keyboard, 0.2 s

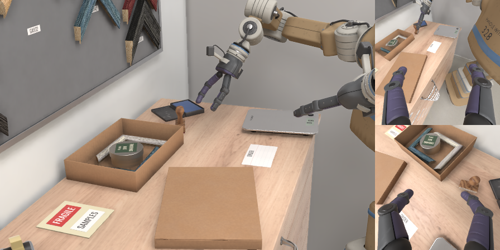R 39 491 1325, -56 77 -32, -33 16 93, 101, tips 0 -59 146, 0 58 147. L 272 352 885, -17 56 81, 98 5 17, 126, tips 0 75 146, 0 -74 147. Camera 605, -1 39 92, 100 3 0

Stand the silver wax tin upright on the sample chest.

R> a32 f4 s24 i2 e2 L> d1
